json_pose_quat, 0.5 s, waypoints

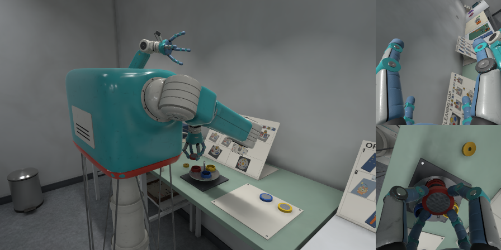R 365 17 113, 8 9 -99, 94 -34 4, 45, tips 0 -29 122, 28 0 122, 0 29 122, -29 0 122. L 432 190 614, 37 -93 -7, -93 -37 5, 126, tips 0 73 123, 73 0 123, 0 -73 123, -73 0 123. Base. Camera -322 -720 532, 64 73 -26, 75 -66 0
{"right": {"position": [0.365, 0.017, 0.113], "rotation": [0.015, -0.815, -0.576, -0.060], "gripper": 0.045, "thumb": [0.000, -0.029, 0.122], "index": [0.028, 0.000, 0.122], "middle": [0.000, 0.029, 0.122], "ring": [-0.029, 0.000, 0.122]}, "left": {"position": [0.432, 0.190, 0.614], "rotation": [0.397, 0.615, -0.395, 0.554], "gripper": 0.126, "thumb": [0.000, 0.073, 0.123], "index": [0.073, 0.000, 0.123], "middle": [0.000, -0.073, 0.123], "ring": [-0.073, 0.000, 0.123]}, "base": [0.000, 0.000, 0.000]}

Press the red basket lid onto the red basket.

{"right": {"position": [0.370, 0.009, 0.082], "rotation": [0.009, -0.812, -0.584, 0.002], "gripper": 0.030, "thumb": [0.000, -0.014, 0.116], "index": [0.006, 0.000, 0.113], "middle": [0.000, 0.006, 0.113], "ring": [-0.006, 0.000, 0.112]}, "left": {"position": [0.432, 0.189, 0.614]}}
